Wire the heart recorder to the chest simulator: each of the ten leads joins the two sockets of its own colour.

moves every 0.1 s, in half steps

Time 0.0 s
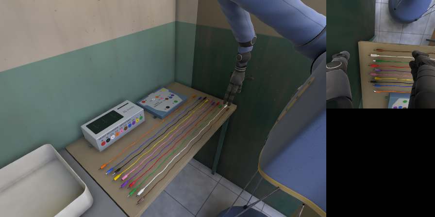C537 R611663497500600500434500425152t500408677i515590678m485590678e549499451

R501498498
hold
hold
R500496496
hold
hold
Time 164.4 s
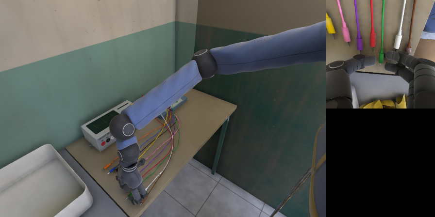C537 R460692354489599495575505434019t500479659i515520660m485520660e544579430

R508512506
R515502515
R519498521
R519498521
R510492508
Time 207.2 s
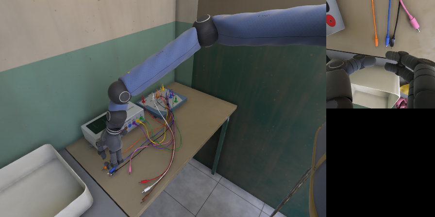C537 R430673383466593490572519434019t500478658i515520660m485520660e544550444

hold
R501498498
hold
hold
hold
R503498499
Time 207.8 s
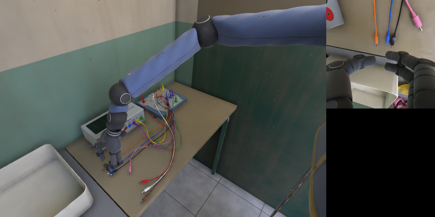C537 R429673382464593489573521435019t500478658i515520660m485520660e544550444

hold
R503498499
hold
hold
hold
R508512508499500487500
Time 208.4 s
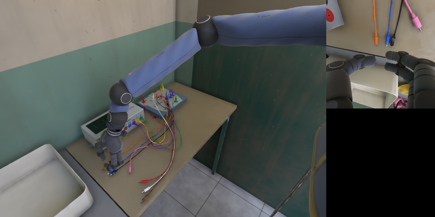C537 R430673383464593489573521435019t500478658i515520660m485520660e545550444

R517528518498500473500
R519534521498500467500
R520534519498500467500
R522534520498500467500
R520534519498500469500
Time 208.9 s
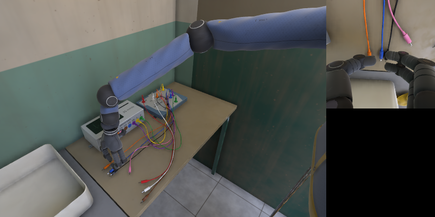C537 R436683389491599486576497435019t500478658i515520660m485520660e536553433

R515536515498500478500
R513538510
R511532505
R506524502
R495512491
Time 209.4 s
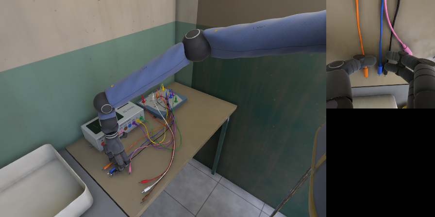C537 R439692392501599485575489435019t500478658i515520660m485520660e533559426

R487502479
R484500476
R484500476m500501502
R484502476
R487500479
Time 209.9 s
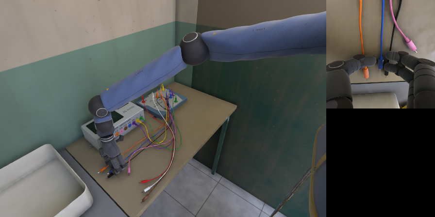C537 R434692387501599485575489435019t500478658i515520660m485519659e530560419

R496496488
R503492497m500502502
R508494506
R510500506501500498500m500501500e498498495
R507504505m500500499
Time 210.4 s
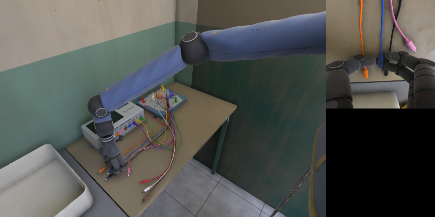C537 R435692387502599485575489435019t500478658i515520660m485521661e530559420

R503506499m500499499
hold
R502502496
Rt500500501
hold
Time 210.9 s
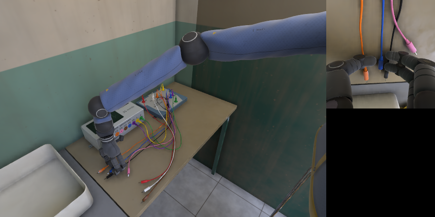C537 R435693388502599485575489435019t500479658i515520660m485520660e529559419

hold
R502502494499500502500t500502501i500498500m500498501
R503502493t500501500i500499500m500499500
Rt500503499i500497499m500498499
R502504494500502500500t500506497i500495498m500496498
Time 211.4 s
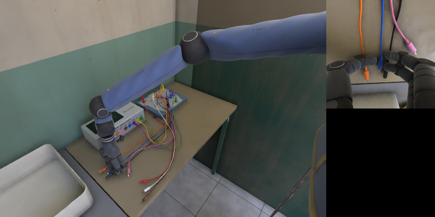C537 R435693388501599485575490435016t500480658i515519660m485518659e530559420

R502502494t500506497i500494498m500496498
Rt500505498m500496499
Rt500503499i500496499
Rt500503500i500496499m500497500
hold
